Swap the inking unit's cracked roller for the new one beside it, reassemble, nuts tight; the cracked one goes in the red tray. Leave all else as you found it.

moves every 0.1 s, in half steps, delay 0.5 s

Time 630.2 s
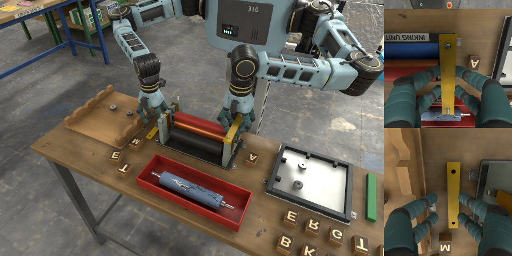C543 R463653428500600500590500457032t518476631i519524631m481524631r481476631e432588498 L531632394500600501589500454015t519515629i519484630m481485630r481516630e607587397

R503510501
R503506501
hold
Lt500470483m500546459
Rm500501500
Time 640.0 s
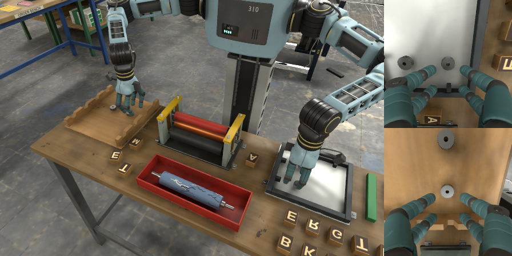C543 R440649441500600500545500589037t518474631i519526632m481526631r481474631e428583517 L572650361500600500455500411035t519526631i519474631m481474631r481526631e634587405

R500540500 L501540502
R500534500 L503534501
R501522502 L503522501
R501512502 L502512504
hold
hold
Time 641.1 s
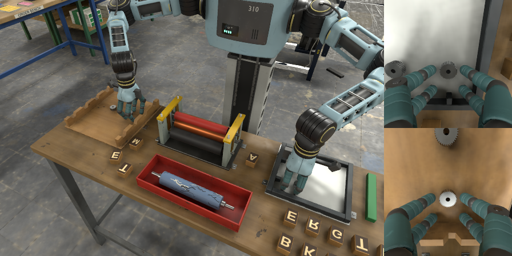C543 R440657441500600500545500589037t518474631i519526632m481526631r481474631e428586516 L572657361500600500455500411035t519526631i519474631m481474631r481526631e633589405

Rt500498500i500501500m500496500r500504500 Lt500491496i500515494m500513494r500487494
Rt500506498i500489496m500493497r500507497 Lt500486493i500524489m500519490r500480490
Rt500513495i500480492m500484493r500516493 Lt500485493m500517491r500482491
Rt500518493i500474489m500479490r500521490 Lt500484493i500525489m500513494r500487494
Ri500475489m500484492r500516492 Lt500484494m500511495
Ri500474488 Li500526489
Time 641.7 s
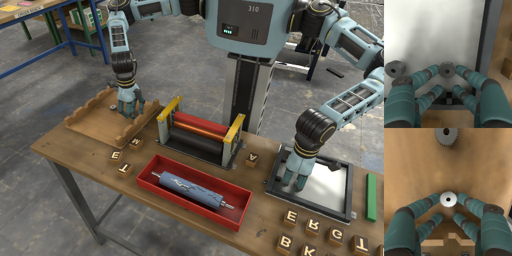C543 R440657441500600499545500589023t518482631i519520632m481516631r481483631e428586516 L572657361500600500455500411022t519518632i519480631m481485630r481515631e633589405

hold
R501498502
hold
hold
R501496502501498502500 L501496502
R502494504501490502500 L500492500500496500500
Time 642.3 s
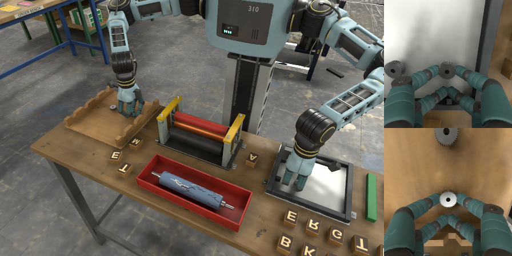C543 R440657441500600499545500589019t518483631i519518631m481505627r481494627e428586516 L572657361500600500455500411019t519516630i519481631m481494626r481505627e633590405

R503488505500478500500 L500486500500488500500
R504476509500458500500 L501476497500476500500
R504464512500436500500 L498464496500464500500
R506450513500410500500 L492452497500448500500
R508442512500390500500 L481444498500436500500
R515438504500376500500 L464436505500430500500
R521436494500370500500 L448434513500428500500
R530434480502370499500e500480469 L426430522500428500500
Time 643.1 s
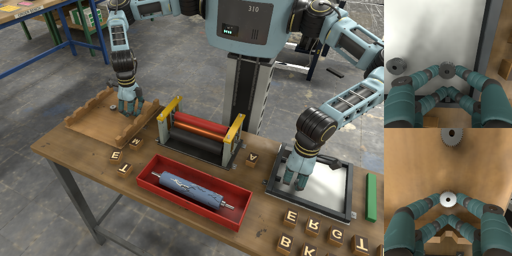C543 R440655442500600500535500594019t518483631i519518631m481505627r481494627e428585516 L571656361500600500461500408019t519516630i519481631m481494627r481505627e633589405

R537432470500370500500e502480459 L410432530500428500500
R539436462500370500500e503480449 L401432534500426500500
R539440458500370500500e507486443 L399436535500426500500
R539444453500370500500e509484437 L400440537500426500500
R539448449500370500500 L403446538500426500500
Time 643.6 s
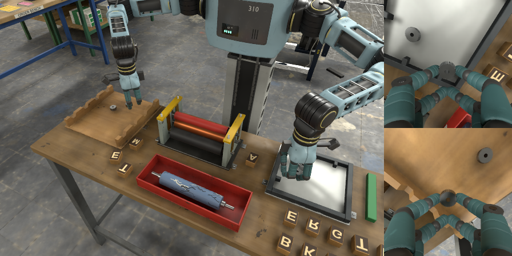C543 R443643443500600500458500591019t518483631i519518631m481505627r481494627e428582518 L566644361500600500505500400019t519516630i519481631m481494627r481505627e630587403

R539454444500370500500 L403452540500426500500
R537458441500370500500 L407456538501428502500
R540464437500370500500 L417464535501436502500
R543470434499370498500 L431474532501446502500
R546476432499370498500 L452484524500462500500
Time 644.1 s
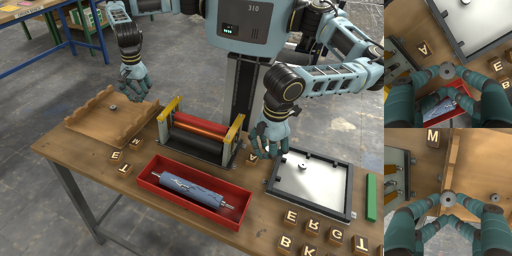C543 R450630435500600500402500517019t518483631i519518631m481505627r481494627e429578508 L546630368500600500556500417019t519516630i519481631m481494627r481505627e616584398

R548480431497372499500 L470494515498474501500
R547486438498384501500 L486506507
R541494448498404501500 L496514504
R531502464498430501500 L502514504t500485495i500526488
R521510476498454501500 L502510504501500502500
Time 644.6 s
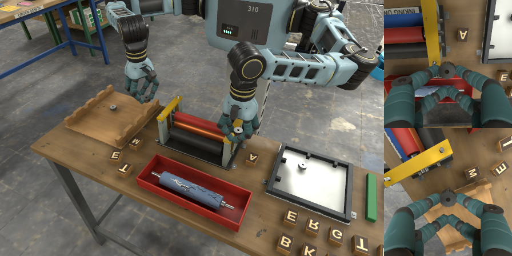C543 R458622421500600501429501429019t518483631i519518631m481505627r481494627e433575493 L527621375500600501589500454019t519516630i519481631m481494627r481505627e599582396

R513516489498476501500
R505518497
R501516502 L501498502
R499510503499500498500
hold
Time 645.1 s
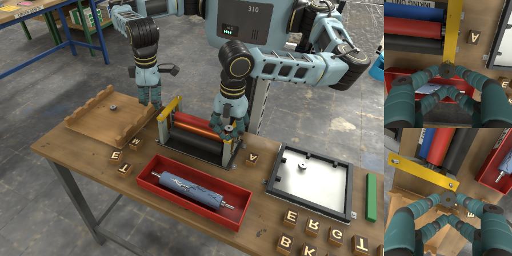C543 R467619408500600501501501400019t518483631i519518631m481505627r481494627e440574479 L523623377500600500593500464019t519516630i519481631m481494627r481505627e595582397

hold
hold
R501502502 L504504503
R502508504 L504508503499500498500
R502512504 L504512503
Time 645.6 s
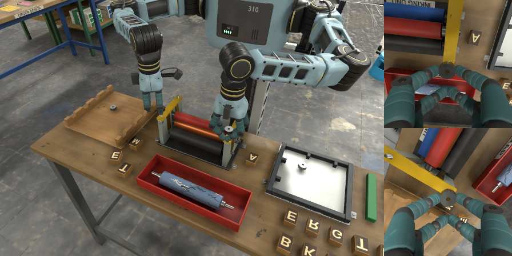C543 R468623407500600500512500401019t518483631i519518631m481505627r481494627e441576478 L523623377500600500593501464019t519516631i519481631m481494627r481505627e596583397

R502512504 L503512501
R501512502 L501512502
R501512502 L501512502
R501510502 L501510502
R502508504 L501508502
